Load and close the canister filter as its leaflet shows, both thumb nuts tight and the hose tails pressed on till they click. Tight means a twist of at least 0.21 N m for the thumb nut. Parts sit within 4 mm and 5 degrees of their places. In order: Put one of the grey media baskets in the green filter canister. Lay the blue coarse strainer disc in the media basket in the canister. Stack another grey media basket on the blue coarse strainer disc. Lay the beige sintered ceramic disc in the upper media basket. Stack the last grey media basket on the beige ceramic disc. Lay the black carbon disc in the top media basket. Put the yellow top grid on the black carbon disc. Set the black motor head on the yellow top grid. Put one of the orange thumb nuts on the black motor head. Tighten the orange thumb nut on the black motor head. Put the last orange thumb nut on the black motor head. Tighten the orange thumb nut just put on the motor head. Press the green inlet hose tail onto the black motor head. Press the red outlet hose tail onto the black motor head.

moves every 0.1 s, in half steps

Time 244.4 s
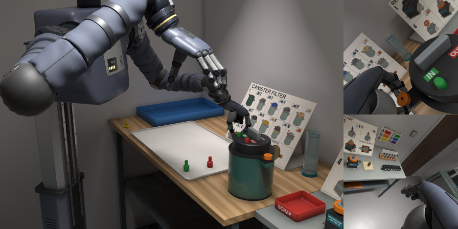C518 R512552467500600500595500470096t515488623i521606624m504606625r487607622l472604602e436542426 L560633612500600501400500490020t515472624i524437626m506437625r491460559l479460553e484591672

L500500500500582500500
L500500500499570498500t500482495r499499499l500499499
L500500500497552500500
L501500502498534501500t500486496i499507498m500505498
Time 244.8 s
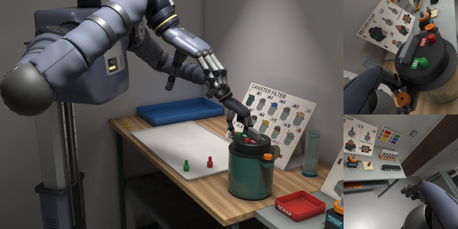C518 R512552467500600500595500470096t515488623i521606624m504606625r487607622l472604602e436542426 L560634612500600500409500541020t515471624i524436626m506437625r490459557l479459552e485576683

L501500502500518500500t500496499i500503499m500502499r501500500
L500500500500508500500t500501500i500499500m500499500l500501501
Lt500502500i500498500m500498500
Lt500503500i499497500m500497500
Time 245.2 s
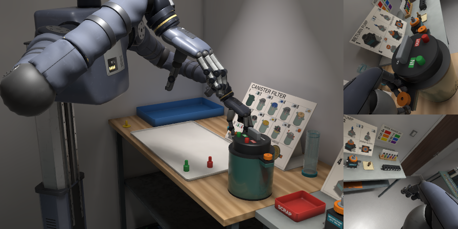C518 R512552467500600500595500470096t515488623i521606624m504606625r487607622l472604602e436542425 L560633612500600500413500549023t515474625i525435626m506435625r491459557l478460553e486573684

Lt500504500i500496500m500496500
Li500495500m500496500r499501504l501501502
Li500497500m500497500l501502503
L500500500500498500500r499499505l500500505
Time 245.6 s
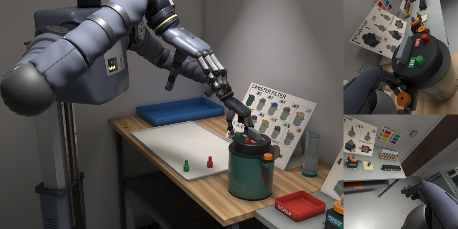C518 R512552467500600500595500470096t515488623i521606624m504606625r487607622l472604602e436542425 L560634612500600500413500549032t515477624i524430626m506431625r490460560l479461555e486573684

L500500500500488500500r500500505
L500500500500474500500r500500504l500499503
L498500501500452500500m500499501
L498500501500430500500r500500501
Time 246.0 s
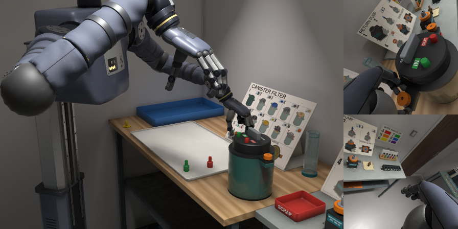C518 R512552467500600500595500470096t515488623i521606624m504606625r487607622l472604602e436542426 L560634613500600500405500530033t515477624i524430626m506430625r490460565l478461559e484579681

L499500498500418500500m500499500r500500501e494580441
L502498499502414499500
L502498499502414499500
L502500499500416500500t500495500i500505500m500504500
